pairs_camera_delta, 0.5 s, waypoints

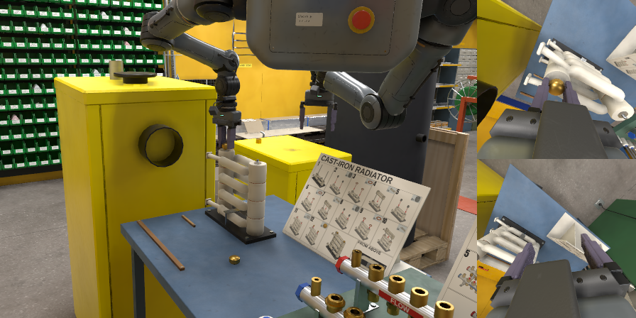R 273 -113 1468, -3 97 26, 98 7 -17, 94. L -43 -51 1501, -2 97 25, 76 18 -62, 30. Base. Camera 608, 3 -97 -26

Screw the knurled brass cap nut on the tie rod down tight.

R: position x=+0 y=+0 z=+0 | L: position x=+0 y=+0 z=+1 rotation rx=-1.4 ry=+57.3 rz=+15.0 grip=-30 | base forward=+0 left=+0 turn_left=+0.0
